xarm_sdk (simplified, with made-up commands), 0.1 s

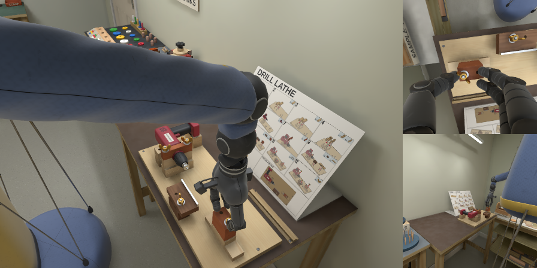R 532 -761 138, 3 7 -100, 24 97 7, 38, tips 0 -34 178, 15 27 178, -15 27 178. Base. Camera 244 -1098 749, 42 66 -63, 85 -53 0
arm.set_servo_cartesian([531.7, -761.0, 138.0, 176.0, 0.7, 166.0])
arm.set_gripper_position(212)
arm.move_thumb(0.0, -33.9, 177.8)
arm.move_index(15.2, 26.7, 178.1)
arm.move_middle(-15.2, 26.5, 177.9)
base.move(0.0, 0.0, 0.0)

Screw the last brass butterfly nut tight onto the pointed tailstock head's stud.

arm.set_servo_cartesian([526.7, -753.9, 135.7, 175.8, 0.2, 159.0])
arm.set_gripper_position(134)
arm.move_thumb(0.0, -23.9, 175.8)
arm.move_index(15.2, 27.0, 178.2)
arm.move_middle(-15.2, 26.5, 177.8)
base.move(-0.1, 0.1, 0.0)
